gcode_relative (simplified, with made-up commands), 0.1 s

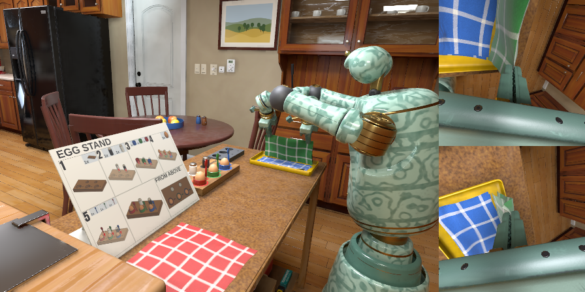R 579 -218 913, 0 -50 -87, 0 -87 50, 2. L 382 -219 913, 1 -50 -87, -1 -87 50, 2. Base. Camera 110 1163 1252, 46 -84 -28, -87 -49 4

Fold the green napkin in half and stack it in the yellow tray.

T1 G91 G1 X0.2 Y1.7 Z-0.9 A0.0 B0.0 C0.0 S0.0
T2 G91 G1 X-0.3 Y2.2 Z-0.1 A0.0 B0.0 C0.0 S0.0
